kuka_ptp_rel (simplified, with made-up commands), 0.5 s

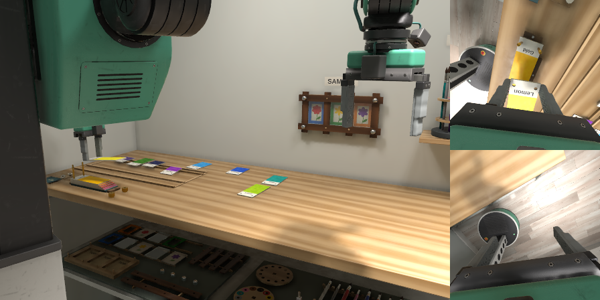R joints 0 125 -20 132 -73 53 -151, 362 -449 321, 0 0 -100, 0 -100 0, 110. L joints 61 105 -103 117 84 -50 -52, 266 559 109, -3 -10 -99, 90 44 -7, 57. Torso joints 821. Base. Camera -257 -757 424, 64 73 -22, 75 -66 -1

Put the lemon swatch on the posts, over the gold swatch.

R: PTP_REL {A1 0.04, A2 0.00, A3 0.00, A4 -0.04, A5 0.07, A6 0.05, A7 -0.07}
L: PTP_REL {A1 -0.38, A2 2.78, A3 -1.97, A4 -5.30, A5 6.34, A6 1.80, A7 -17.67}
L: GRIP(47.6)
